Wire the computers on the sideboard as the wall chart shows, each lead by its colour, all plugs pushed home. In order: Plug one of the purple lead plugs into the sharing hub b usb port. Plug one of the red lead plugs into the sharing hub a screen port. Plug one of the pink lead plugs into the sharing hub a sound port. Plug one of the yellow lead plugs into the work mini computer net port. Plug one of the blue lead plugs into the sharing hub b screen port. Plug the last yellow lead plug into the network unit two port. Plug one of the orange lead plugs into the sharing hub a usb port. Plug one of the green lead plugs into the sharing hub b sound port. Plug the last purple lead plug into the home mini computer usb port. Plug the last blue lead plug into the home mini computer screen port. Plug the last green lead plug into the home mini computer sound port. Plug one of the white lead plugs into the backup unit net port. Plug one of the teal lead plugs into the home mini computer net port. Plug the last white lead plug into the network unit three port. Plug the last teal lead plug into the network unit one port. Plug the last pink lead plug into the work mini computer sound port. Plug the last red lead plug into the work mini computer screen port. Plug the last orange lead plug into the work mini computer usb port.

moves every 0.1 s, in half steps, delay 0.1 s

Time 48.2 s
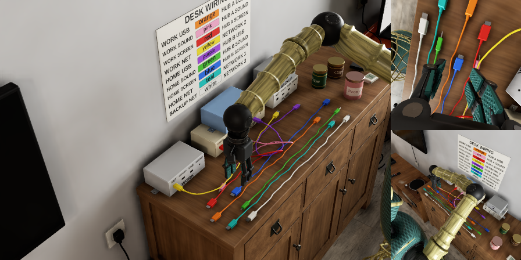C538 R519778552500600499421501561050e601693637

R510556510500504500500e496526511
R509560510500504500500e494526510
R505546505e493520504
R502526500
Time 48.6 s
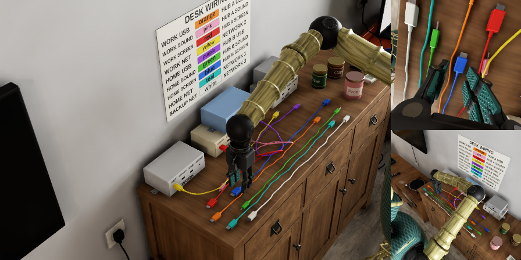C538 R521790554501600500423501564038e600698638

hold
R500502500
R500500500500500500462
hold
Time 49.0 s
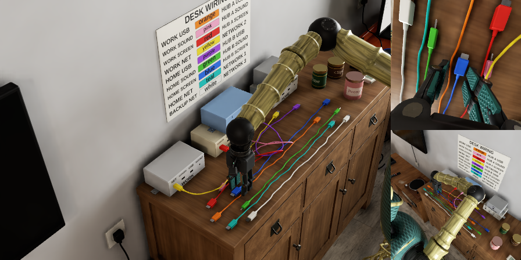C538 R521792554501600500423501564038e599699638

hold
hold
hold
hold
hold
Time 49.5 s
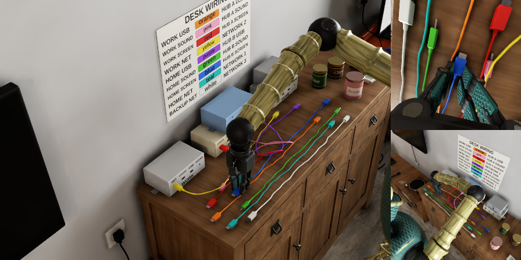C538 R521792554501600500423501564019e599699638

hold
R500490500
R500478502500504500500
R502464508500514500500
R504456518500526500500e521472510
